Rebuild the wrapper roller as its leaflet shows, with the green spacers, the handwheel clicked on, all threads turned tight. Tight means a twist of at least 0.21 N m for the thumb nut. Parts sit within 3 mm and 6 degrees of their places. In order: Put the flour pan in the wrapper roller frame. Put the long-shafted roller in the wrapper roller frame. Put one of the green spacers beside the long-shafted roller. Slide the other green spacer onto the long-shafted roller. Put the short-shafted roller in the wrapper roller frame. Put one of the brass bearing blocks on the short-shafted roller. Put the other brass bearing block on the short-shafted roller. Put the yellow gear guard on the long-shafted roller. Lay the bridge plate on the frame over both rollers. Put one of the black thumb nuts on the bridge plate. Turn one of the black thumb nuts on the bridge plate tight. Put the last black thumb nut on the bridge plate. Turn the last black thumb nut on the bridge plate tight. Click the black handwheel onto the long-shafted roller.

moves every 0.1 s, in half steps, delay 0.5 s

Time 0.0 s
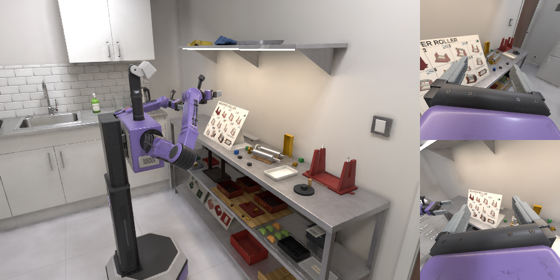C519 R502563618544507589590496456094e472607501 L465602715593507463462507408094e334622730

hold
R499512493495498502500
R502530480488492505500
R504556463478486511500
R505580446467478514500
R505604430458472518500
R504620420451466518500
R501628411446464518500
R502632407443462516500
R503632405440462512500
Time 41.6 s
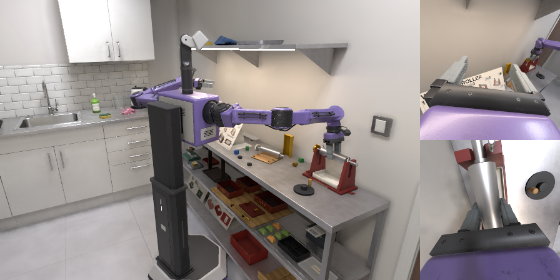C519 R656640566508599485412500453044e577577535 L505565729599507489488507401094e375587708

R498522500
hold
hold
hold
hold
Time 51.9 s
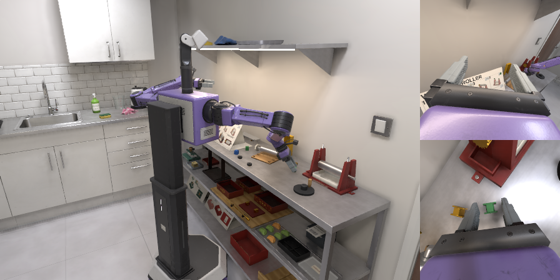C519 R619669599554582483471499404050e578583537 L505566729599507489488507401094e375586708

R499492508502420498500
R497494504502420498500e434512439
R498494498502418498497
R500496490502418500500
R501498482502418500497
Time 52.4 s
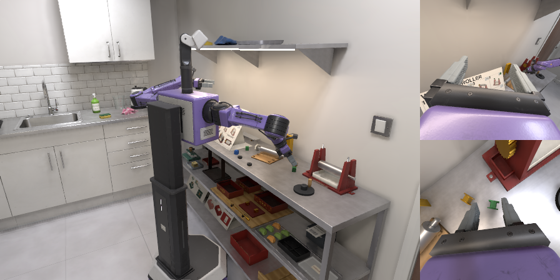C519 R617661601556583504508499400050e570584525 L505565729599507488488507401094e375586708

R502498476502418500500
R503498472502422498500
R503496472502428498500
R502496476504436499500
R501496482504448499500
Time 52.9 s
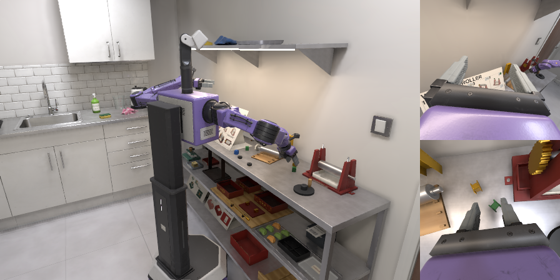C519 R616661601545583533560499420046e558586513 L505565729599507488488507401094e375586708

R500496490502462498500
hold
hold
R498500500
hold
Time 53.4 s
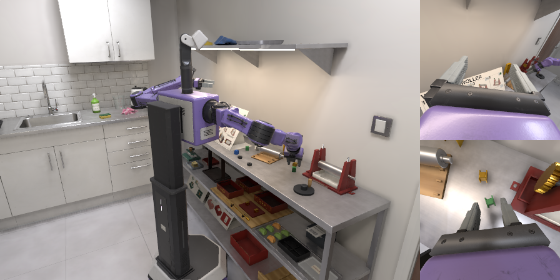C519 R617661596524582552591500458046e552585509 L505565729599507489488507401094e375586708

hold
hold
hold
R502514502
R503528507
R504538511
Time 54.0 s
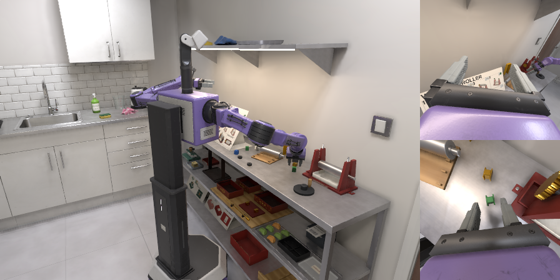C519 R616660595517582555595500470046e552586509 L505565729599507489488507401094e375586708

R504542511500500502500
R502540511
R502534509
R501522506
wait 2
R500502500
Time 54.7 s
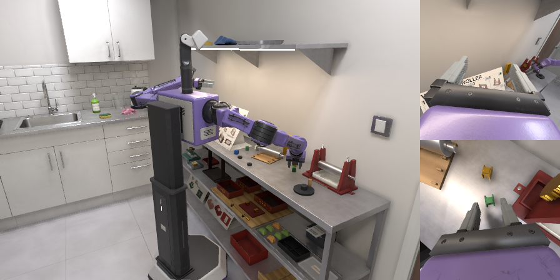C519 R617665597517582555596500470046e555586511 L505565729599507489488507401094e375586708

hold
R500500500500500500460
R500500500500500500460
R500500500500500500468
hold
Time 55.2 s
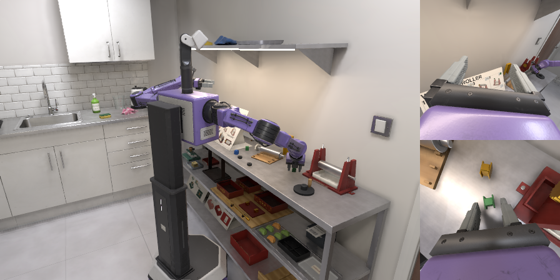C519 R617670598516582555596500470046e557586513 L505565729599507489488507401094e375586708

R500490500
R500476502
R500462502
R500458500
R500462500
hold
